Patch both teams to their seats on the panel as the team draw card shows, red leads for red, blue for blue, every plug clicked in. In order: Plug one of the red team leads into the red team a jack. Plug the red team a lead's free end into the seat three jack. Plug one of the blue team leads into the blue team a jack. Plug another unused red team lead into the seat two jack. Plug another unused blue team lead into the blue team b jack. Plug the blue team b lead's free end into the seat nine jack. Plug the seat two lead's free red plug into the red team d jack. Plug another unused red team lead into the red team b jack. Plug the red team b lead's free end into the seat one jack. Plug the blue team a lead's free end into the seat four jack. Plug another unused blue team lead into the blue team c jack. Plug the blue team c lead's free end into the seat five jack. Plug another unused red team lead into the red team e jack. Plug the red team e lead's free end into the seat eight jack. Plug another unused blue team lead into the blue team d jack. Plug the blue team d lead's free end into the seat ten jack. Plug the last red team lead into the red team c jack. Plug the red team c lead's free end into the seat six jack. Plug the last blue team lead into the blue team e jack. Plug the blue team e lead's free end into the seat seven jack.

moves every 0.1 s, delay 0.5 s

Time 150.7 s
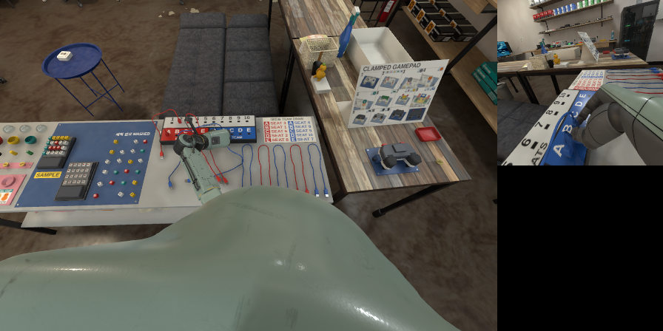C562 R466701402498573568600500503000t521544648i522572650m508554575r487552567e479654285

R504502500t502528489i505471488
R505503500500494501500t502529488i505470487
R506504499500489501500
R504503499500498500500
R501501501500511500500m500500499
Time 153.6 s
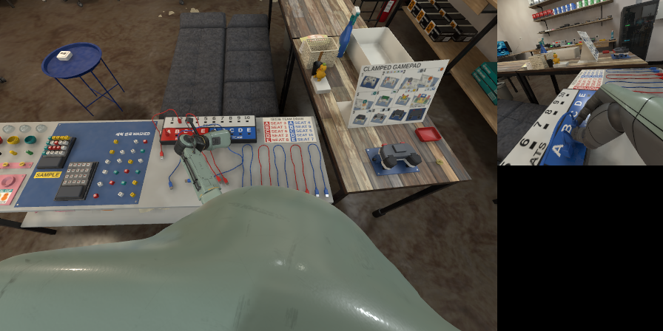C562 R467701402497573568600500504000t520544649i523570650m508554575r487552568e480654284

R503506501t506542479i507459478
R502508500499500499500t506543478
R501509500499500498500i508460478
R500511500499500498500
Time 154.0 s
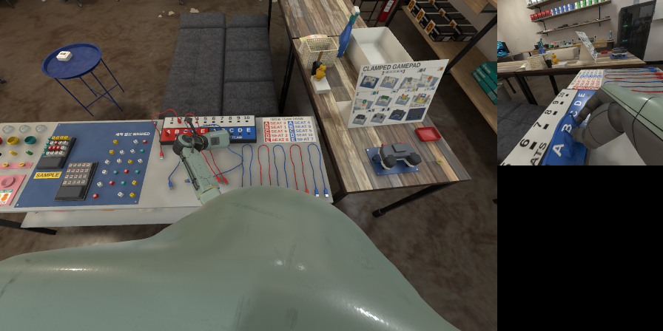C562 R466701402499573568600500502000t520544648i523571650m508554575r487552568e479654285

R500514500499500498500
R500516500499500497500
R500519500498500497500
R500521500497500498500
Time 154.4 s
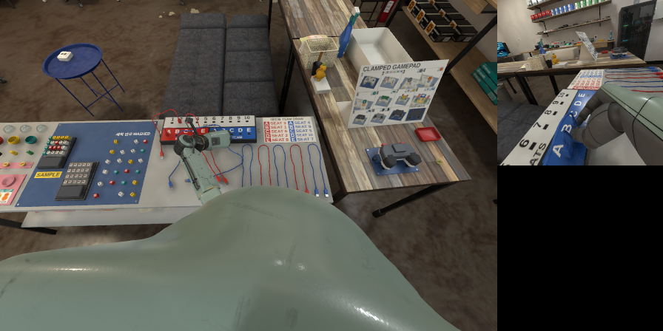C562 R467702403499573568600500502000t520544649i522570650m508554575r487552568e479654286

R501522500497500498500
R501522501
R501522501497500499500
R502521501
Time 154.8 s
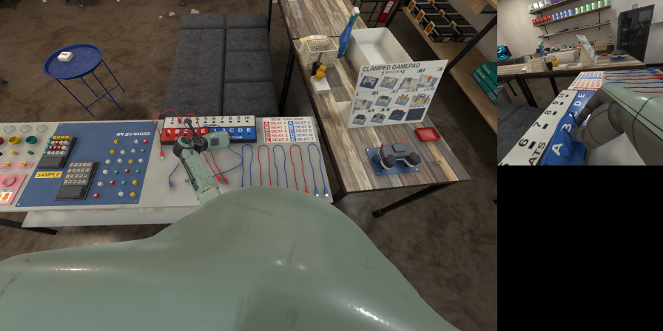C562 R466703403502572569600496501000t521544648i522570650m508554575r487552568e478653287

hold
hold
R501516501t500530486i506467485m500500502r500499502
R501511501t497509496i502487495m500499509r500499506
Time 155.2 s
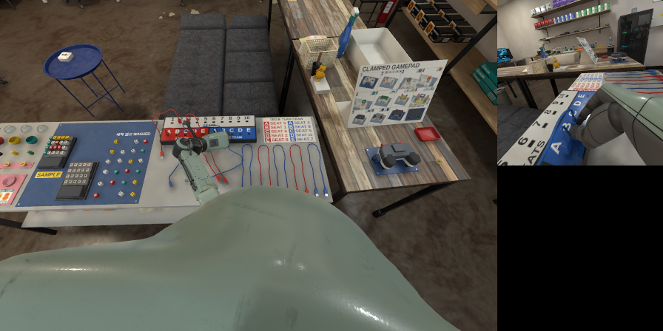C562 R466703403503572570600494502000t524546648i522572650m508554575r487552568e477653288

R500506501t495493501i499502500m500500509r500496509
R500502501t495491501i499504500m500499511r500498509
R501500501498500502500t494490501r500499506
R502498502499500503500t493490501i499502500r500500503
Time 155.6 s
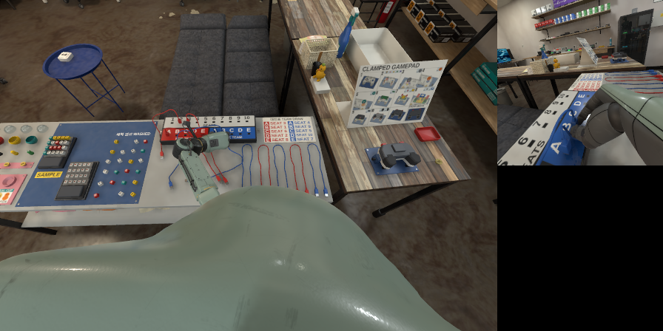C562 R466703403503571570600493502000t524546648i522572650m508554575r487552568e477653288

R502493503499500503500t494491501m500500502
R503487504499500503500t495493501i500499500r500500501
R503483503500500503500i500499500
R501484502t500498501
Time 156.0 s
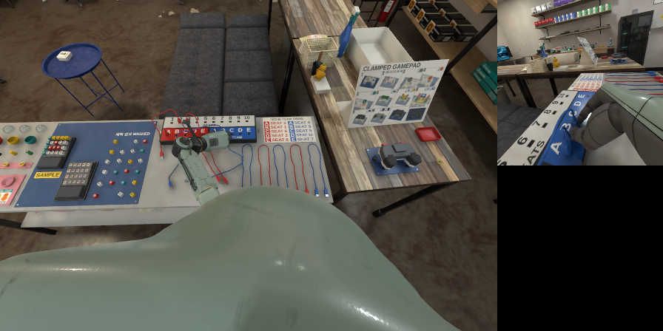C562 R466702402503573568600494502002t523543648i521575650m508553586r487548578e478653286

R500490501t502499501
Rt503500500
Rt504501500
Rt504501500
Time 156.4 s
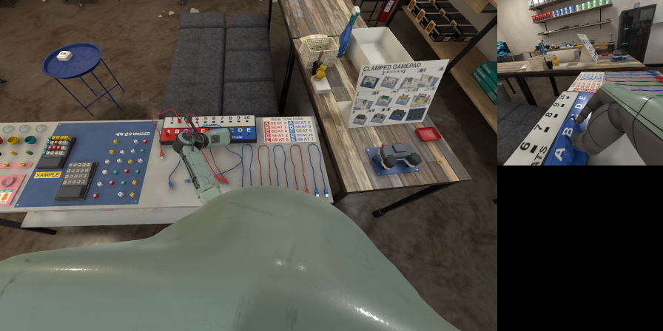C562 R468698403499574567600499502012t515533649i521575650m508552589r487548580e479654285

Rt504501500
Rt504501500
hold
hold
hold
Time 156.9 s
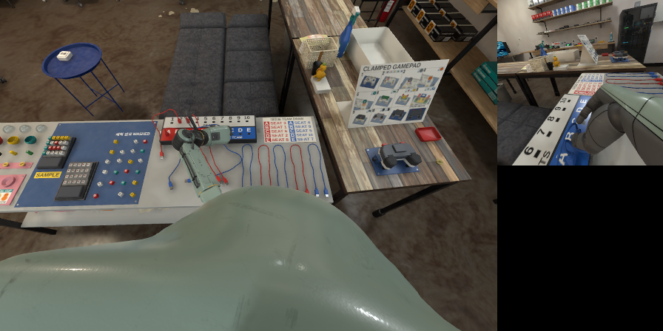C562 R468695403499574567600499502010t517535649i521575650m508552589r487549580e479654286

Rt500501500i500498500
Rt500504500i501495500
Rt499504500
Rt500503500i501495500
Rt499504500i500496500
Rt500501500i500499500
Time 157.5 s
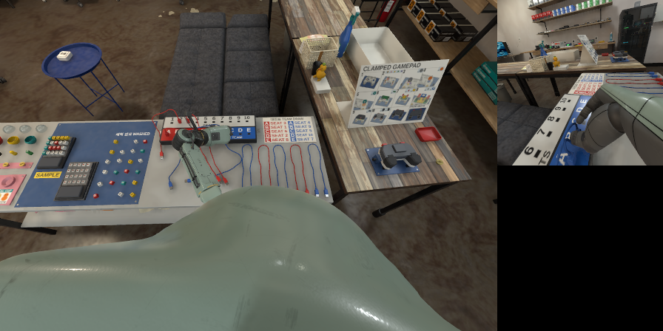C562 R468695403499574567600499502007t520537648i521575650m508552589r487549580e479654286

Rt501513496i502487495m500500498r500500498
Rt503525490i505475489m500499496r500500496
Rt504530487i506471486
Rt504530487i506471486m500500496r500500496
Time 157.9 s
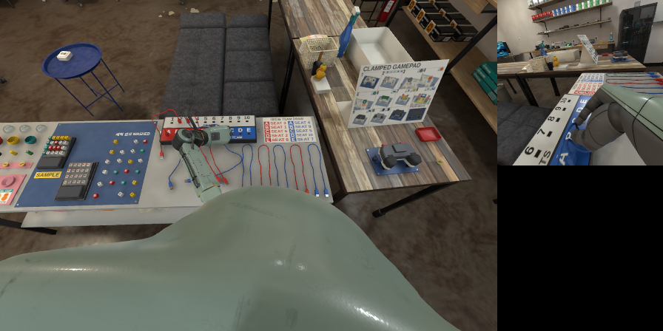C562 R468695403499574567600500502000t520542648i522569650m508552589r487549580e479654286

Rt503528488i505474487m500500496r500500497
R500502500t502521492i504481492m500500496r500500497
R500505499t501515495i502487495m500500496r500500497
R500508499t500508498i501494498m500500496r500501497
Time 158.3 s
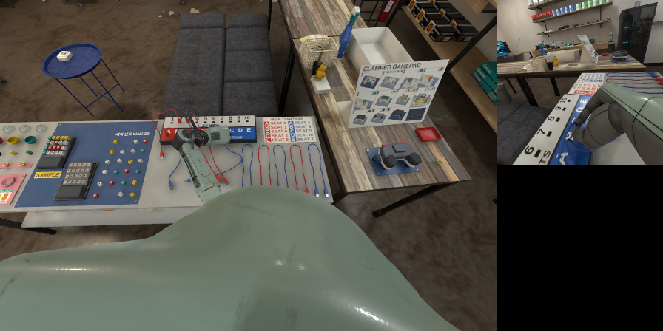C562 R468695403499574567600500502000t520546647i522564649m508552587r487549577e479654286

R500511499499500500500t500504499i500498500m500500496r500501497
R500513499m500501498r500501498
R500516499m500501500r500501500
R500512500t499508498i501492498r500501500
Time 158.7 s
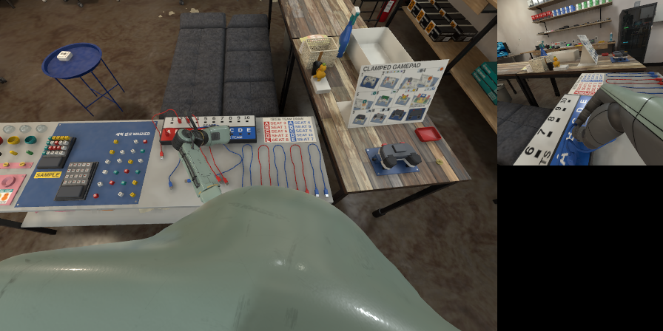C562 R468695403499574568600500502000t520546648i522563649m508552582r487549573e479654286

R501514499t498506499i501494498
Rt498505499
Rt498505499i501496499
Rt498504499i501497499m500500502r500499502
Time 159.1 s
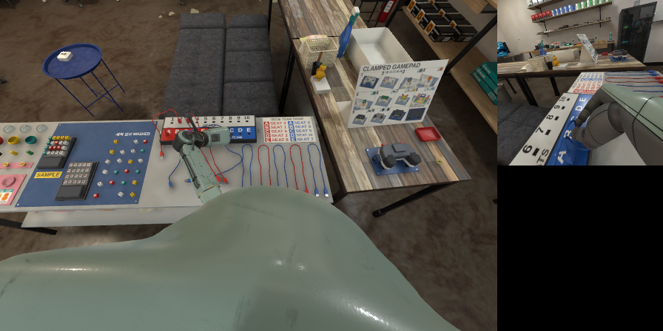C562 R467697403499573568600500502000t521544648i522566650m508553578r487550570e479654286

Rt498503499i500497499m500500503r500499503
Ri500498499m500500503
R500507501t497500500i499501500m500499504r500499503
R500504501t497495500i499507500m500499506r500499505
R500502501t497492500i498510500m500500507r500499506
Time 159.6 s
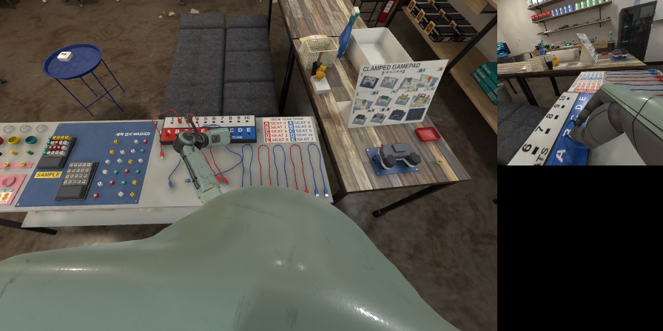C562 R467698403499573568600500502000t522544649i522566650m508553579r487551570e479654286

R500499500t497491500i498510500
R500495500t498494500
R500494499r500500501
R500490497t500498500
